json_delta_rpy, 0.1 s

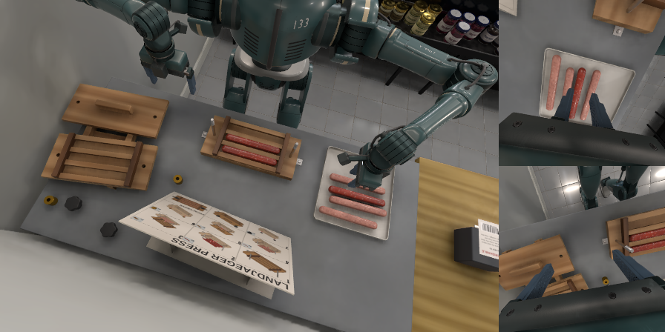R 283 -263 204, 0 1 -100, 9 100 1, 110. L 431 309 137, 1 -1 -100, -100 8 -1, 30. Base. Camera 729 18 835, -36 -2 -93, -20 98 6

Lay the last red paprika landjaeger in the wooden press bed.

{"left": {"position": {"x": 1.4, "y": 5.4, "z": -0.7}}}
